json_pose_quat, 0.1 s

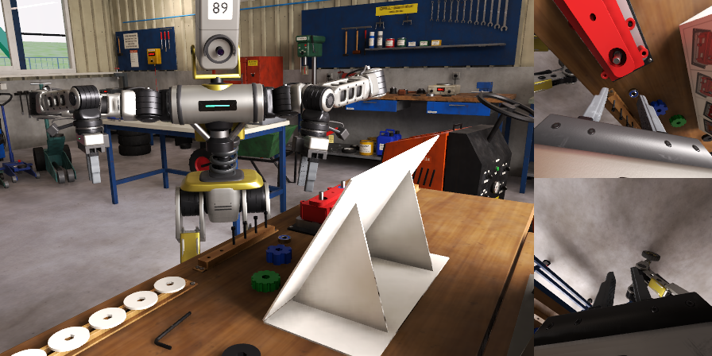R 330 -330 132, 1 0 -100, -89 -45 -1, 28. L 465 213 126, 4 -16 -99, 99 11 2, 52. Base. Camera 1502 28 412, -96 8 -25, 9 100 -2
{"right": {"position": [0.330, -0.330, 0.132], "rotation": [0.003, -0.853, 0.523, -0.002], "gripper": 0.028}, "left": {"position": [0.465, 0.213, 0.126], "rotation": [0.067, 0.666, 0.741, -0.046], "gripper": 0.052}, "base": [0.000, 0.000, 0.000]}

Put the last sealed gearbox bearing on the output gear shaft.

{"right": {"rotation": [0.003, -0.853, 0.523, -0.001]}, "left": {"position": [0.499, 0.177, 0.121], "rotation": [0.025, 0.705, 0.709, -0.017]}}
